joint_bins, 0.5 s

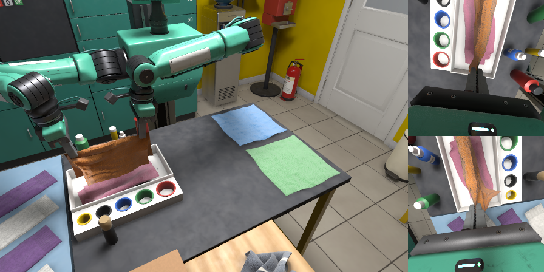R joints 128 79 -112 113 -71 96 -56, 467 -430 180, 0 14 -99, 100 0 0, 3. L joints 115 -8 -98 82 -64 75 -3, 468 -226 180, 0 -14 -99, -100 0 0, 2. Torso joints 502. Base. Camera 1124 -344 667, -70 37 -61, 46 89 1

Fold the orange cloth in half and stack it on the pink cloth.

115 108 129 101 127 118 117 0 120 124 125 99 126 135 105 0 128 128 128 128
